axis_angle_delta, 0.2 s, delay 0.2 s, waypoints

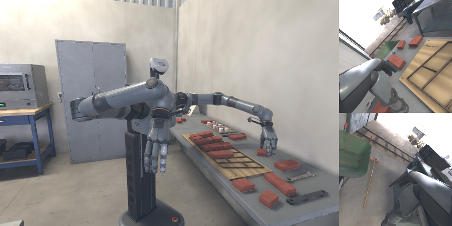R 518 -399 252, -1 0 -100, 57 -82 0, 96, tips 17 -13 122, 29 106 123, 6 107 125, -18 107 121. L 670 302 104, 1 -1 -100, -62 79 -1, 87, tips 17 5 124, 28 -99 125, 6 -98 125, -13 -41 66. Base. Camera 894 -775 530, -66 72 -22, 73 68 1

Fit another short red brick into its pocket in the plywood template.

right position: 0.0 0.0 0.0; rotation: -0.16 0.10 0.98 0.4
left position: -3.2 10.0 -0.2; rotation: 0.00 -0.02 -1.00 3.1; thumb: 0.0 0.0 0.0; index: 0.0 0.0 0.0; middle: 0.0 0.0 0.0; ring: 0.0 0.0 -0.1
base: 0.0 0.0 0.0
